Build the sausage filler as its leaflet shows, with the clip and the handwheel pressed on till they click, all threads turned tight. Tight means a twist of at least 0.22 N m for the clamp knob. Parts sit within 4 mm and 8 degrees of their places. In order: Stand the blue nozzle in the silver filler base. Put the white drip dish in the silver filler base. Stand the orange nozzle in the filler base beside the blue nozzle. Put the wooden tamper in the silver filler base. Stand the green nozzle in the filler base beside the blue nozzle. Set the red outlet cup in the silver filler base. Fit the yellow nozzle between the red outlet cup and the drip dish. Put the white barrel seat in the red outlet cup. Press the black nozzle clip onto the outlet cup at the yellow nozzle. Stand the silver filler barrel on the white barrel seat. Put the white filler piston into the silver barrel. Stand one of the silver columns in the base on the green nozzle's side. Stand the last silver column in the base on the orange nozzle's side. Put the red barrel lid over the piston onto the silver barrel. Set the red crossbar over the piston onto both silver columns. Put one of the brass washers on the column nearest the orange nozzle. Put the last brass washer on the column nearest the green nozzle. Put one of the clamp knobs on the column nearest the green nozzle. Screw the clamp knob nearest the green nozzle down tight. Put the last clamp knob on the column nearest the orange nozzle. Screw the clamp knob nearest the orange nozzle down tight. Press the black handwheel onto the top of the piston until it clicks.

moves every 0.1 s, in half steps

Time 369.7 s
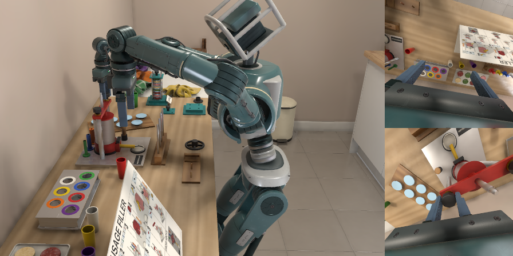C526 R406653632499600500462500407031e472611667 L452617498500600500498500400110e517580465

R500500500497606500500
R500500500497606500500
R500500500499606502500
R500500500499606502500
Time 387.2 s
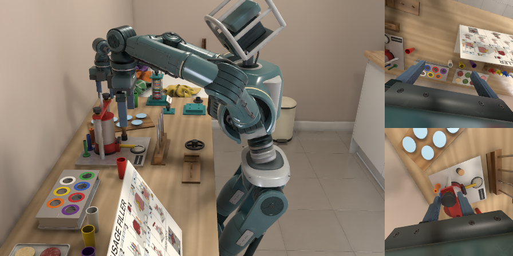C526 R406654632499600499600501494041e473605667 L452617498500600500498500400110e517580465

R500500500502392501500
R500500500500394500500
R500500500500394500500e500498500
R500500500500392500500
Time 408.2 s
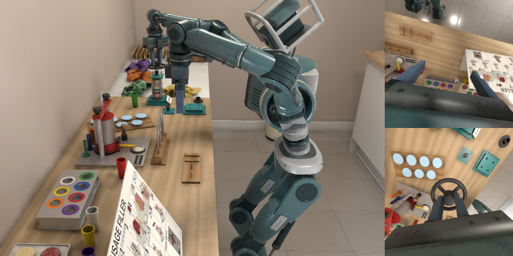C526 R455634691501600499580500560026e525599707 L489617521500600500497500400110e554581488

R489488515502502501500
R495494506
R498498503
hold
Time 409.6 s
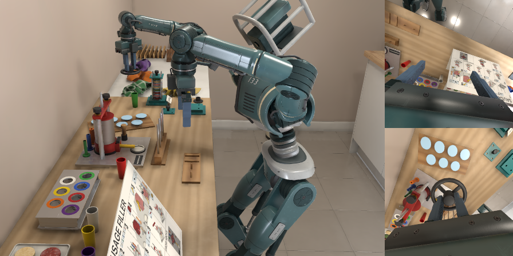C526 R425632657500600500568500573026e493599682 L492617494500600500516500401110e562581473

B533523565
B529520558
R502498501 B522516546
B515510530
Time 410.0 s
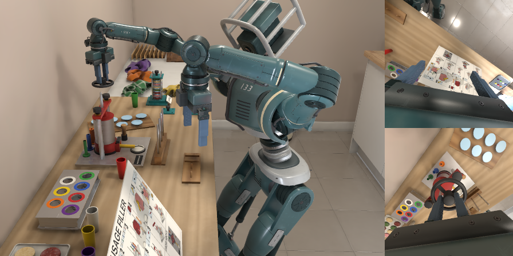C526 R405632618500600501554499584026e468599655 L500617469500600501532501405110e572581461

B506504513
hold
hold
hold
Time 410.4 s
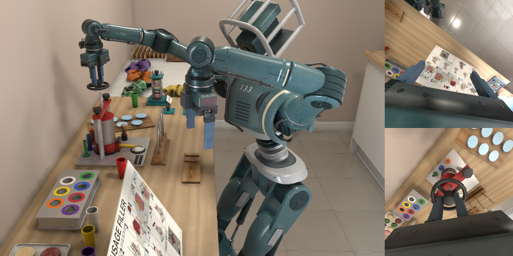C526 R404632614500600500552500585026e465599651 L502616467500600500535500406110e574581460

hold
hold
hold
hold
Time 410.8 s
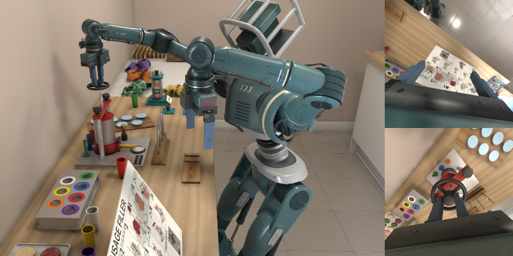C526 R404632614500600500552500585026e465599651 L501617467500600500535500406110e574581460

hold
R502492497
R505484496
R506482495
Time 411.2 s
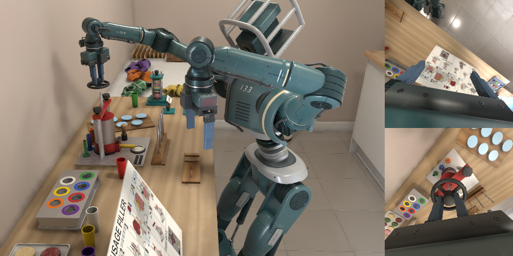C526 R404630613500600500552500585026e465598651 L501617467500600500535500406110e574581460

R506486495
R502492497
hold
hold
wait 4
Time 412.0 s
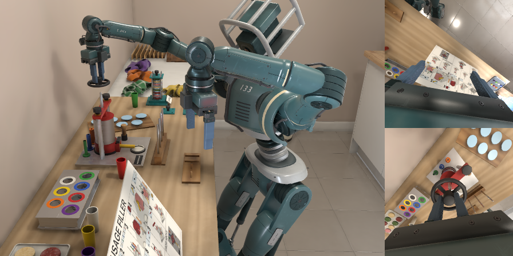C526 R405629612500600500552500585026e465597650 L501617467500600500535500406110e574581460

hold
hold
R502514501
R503530502
R505538504500502503500
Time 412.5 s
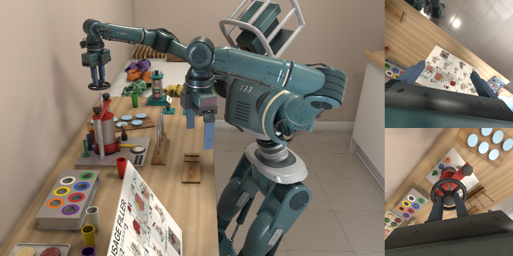C526 R405633613500600500553500585026e465599652 L501617467500600500535500406110e574581460

R505534504
R503518502
hold
hold
R500500500
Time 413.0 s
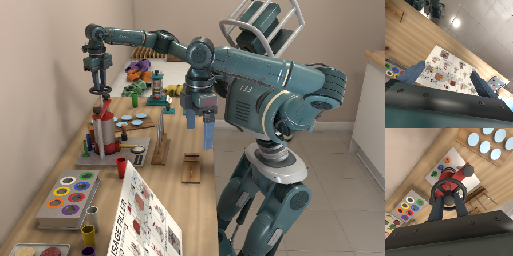C526 R406637613499600500553500585026e466601655 L501617467500600500535500406110e574581460

R499504502
R497508500
R497508500
R500508500
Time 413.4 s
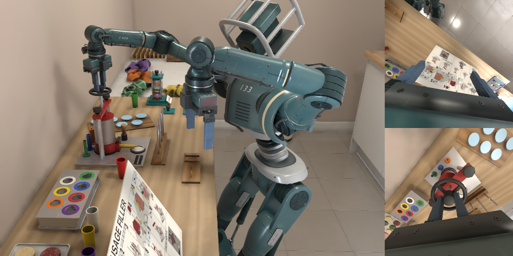C526 R405638613499600500553500585026e466601655 L501617467500600500535500406110e574581460

R502510501
R500510500
hold
hold
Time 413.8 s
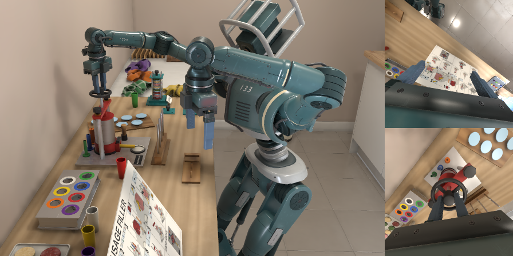C526 R406640613499600500553500585026e465602656 L501617467500600500535500406110e574581460

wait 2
R500504500
R502510501499500502500
R502514501
R501514498
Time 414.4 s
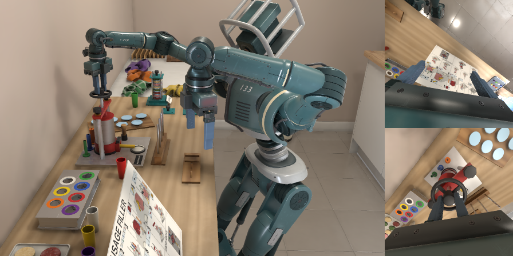C526 R406641613498600500553501585026e466602657 L502617467500600500535500406110e574581460

R500520500
R500526500
hold
hold
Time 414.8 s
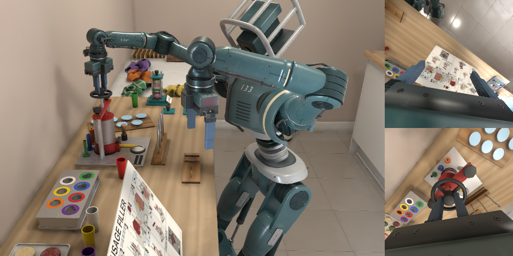C526 R406641613497600500553502585026e466602657 L502617467500600500535500406110e574581460

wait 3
R498530499
R498536499
R500540500
R500544500
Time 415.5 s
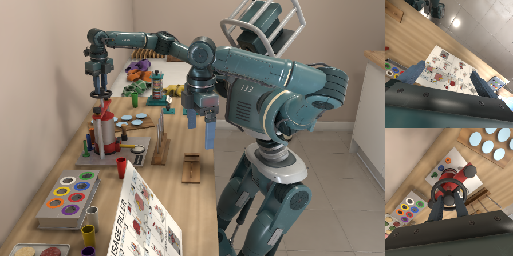C526 R406641613496600500553503585026e466603658 L502616467500600500535500406110e574581460

hold
hold
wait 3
R498534499
R498526499
